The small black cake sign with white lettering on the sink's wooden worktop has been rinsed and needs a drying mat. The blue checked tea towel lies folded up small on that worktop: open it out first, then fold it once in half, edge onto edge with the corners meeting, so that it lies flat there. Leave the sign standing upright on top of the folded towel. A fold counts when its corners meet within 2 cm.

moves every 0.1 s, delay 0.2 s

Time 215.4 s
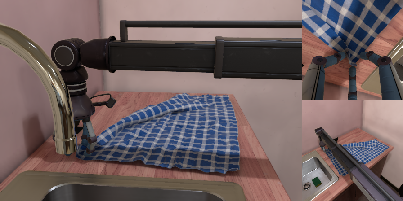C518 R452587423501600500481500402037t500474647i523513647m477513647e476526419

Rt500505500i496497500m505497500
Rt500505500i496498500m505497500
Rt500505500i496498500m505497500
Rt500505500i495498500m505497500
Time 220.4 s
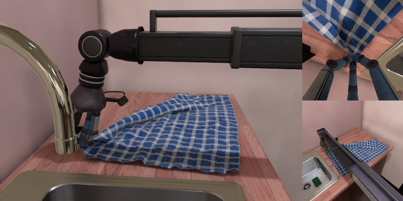C518 R454579423470595506481500402002t500492648i508504648m492506649e499520414

R521479495511502520500
R524477493513503518500
R527475492515503517500
R532473491516504516500
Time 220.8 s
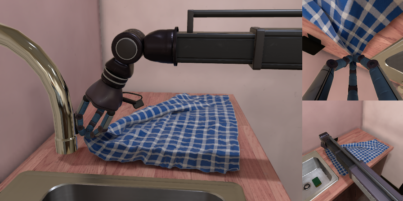C518 R460572422449584516478506403002t500492648i508504648m492506649e518520406

R538472489517505514500
R545474487516505512500
R550478485515505508500
R554486485513507501500
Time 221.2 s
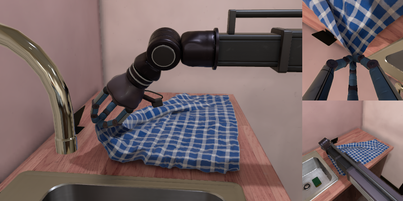C518 R473562418435567536470521407002t500492648i508504648m492506649e537520394

R556494484513509495500
R556499485513511490500
R556501485514512487500
R555503486512512485500
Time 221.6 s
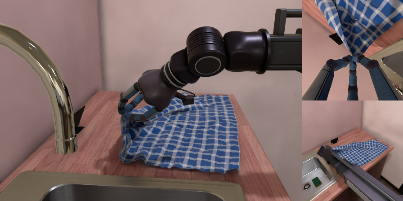C518 R489558414439562550464534413001t500492648i508504648m492506649e553520382

R554506487508511484500
R551513488503510482500t500512494
R547518490498509480500
R542522490493508480500
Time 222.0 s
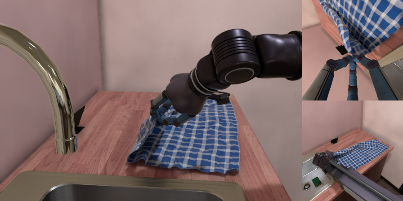C518 R509560409458564564460551424001t500492648i508505648m492506649e560520372

R539524492490508480500
R538525493486506483500
R536525494483505485500
R534524495481504489500
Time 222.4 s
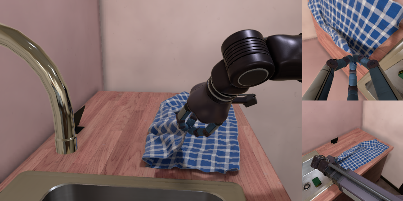C518 R524567406480576562465553423001t500492648i508504648m492505649e561520372

R530522496479503491500
R526520497478502493500
R522518497478502495500
R517513498481502497500
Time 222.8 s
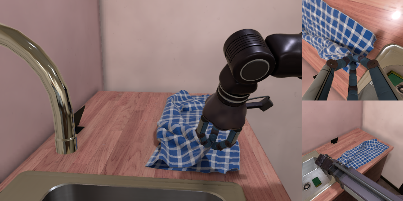C518 R536575404493590544468539414001t500492648i508504648m492505649e565520380

R513509499485501498500
R507505500490500499500
hold
hold
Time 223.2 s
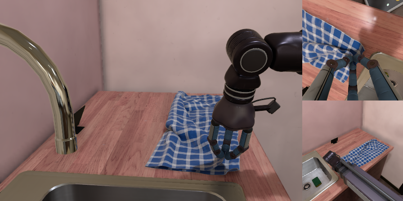C518 R542580402497597522467520408001t500492648i508504648m492505649e569520388

hold
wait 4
R501500497
R502500495500501500500
R503500493
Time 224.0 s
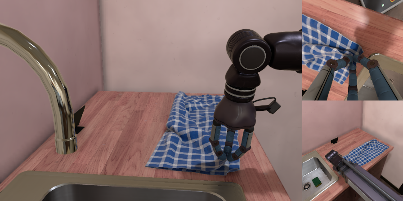C518 R542580402497598521468518407001t500492648i508504648m492505649e569520388

R503500493
hold
hold
hold
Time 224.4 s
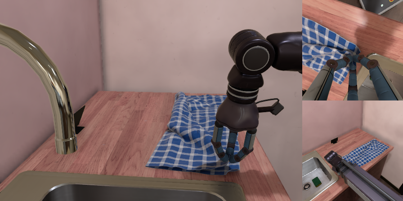C518 R543580400497598521467519407001t500492648i508504648m492505649e570520386

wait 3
R501505500e499505499
R501512500e499512499
R500519500e499519499
R500519500e499519499
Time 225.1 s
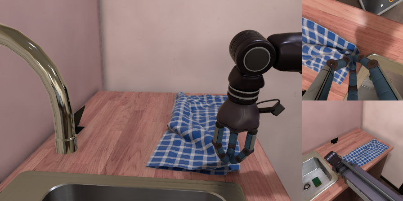C518 R543583400497598521467519407001t500492648i508504648m492505649e570522386

R500513500e498513499
hold
hold
R499500500500500499500
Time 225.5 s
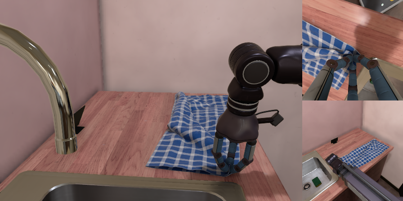C518 R543587400497598521467519408001t500492648i508504648m492505649e570527386

hold
hold
hold
Rt500510495i489494493m513492492
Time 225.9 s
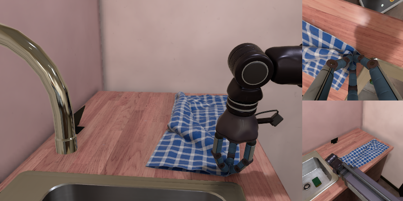C518 R543587400498598521467519408001t500492648i508504648m492505649e569527386

Rt500498497i500500496m502498495
Rt500484499i513508499m487507498
Rt500481499i518511499m482510498
Rt500480500i518511500m481510500
Rt500490500i510506500m489506500
hold
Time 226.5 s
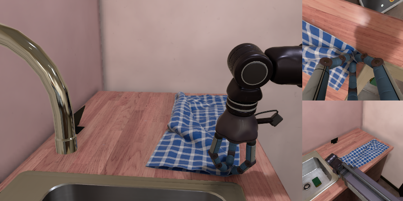C518 R543587400498598521467519407029t500476647i520511647m481511647e569527386

hold
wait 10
R500498500
R500492500e501492499
R500483500e501483499
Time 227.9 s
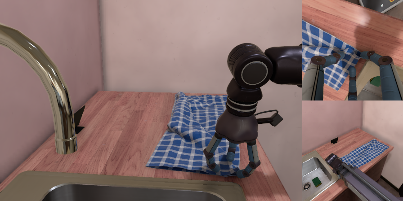C518 R543587400498598521467519407045t500469647i526515646m474515647e569527386

R500474500e501476499
R500470500e501472499
R500472500e501472500
R500478500e501478500
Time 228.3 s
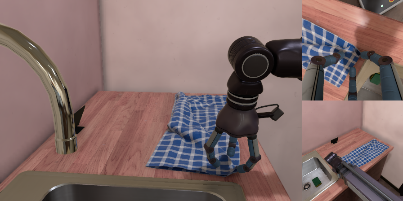C518 R543581400498598521467519408045t500469647i526515646m474515647e569520386

hold
hold
hold
R502500514499505501500t500499500i501500500
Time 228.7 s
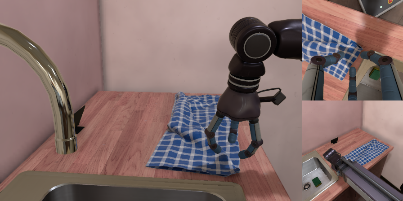C518 R543574400498598521467519407045t500469647i526515646m474515647e569514386

R503501531498510502500
R505501553497516503500
R506501567497520504500
R507501576496523504500
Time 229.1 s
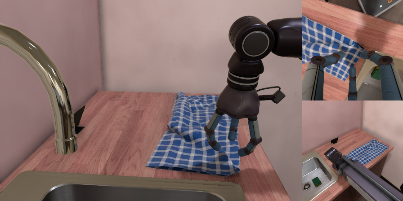C518 R544575408498598519458516411046t500469647i527515647m474515647e570514394

R507501579496524504500
R507501581496524503500
R508501581496524503500
R508501580496525503500
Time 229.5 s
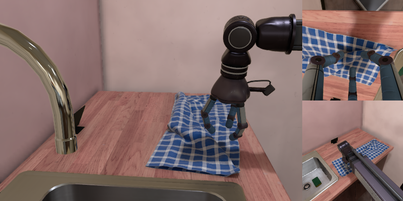C518 R546575435498599514435510425046t500468647i527515647m474515647e571514417

R508500580497525502500
R507500580497525502500
R507500580497524501500
R507501581496525501500
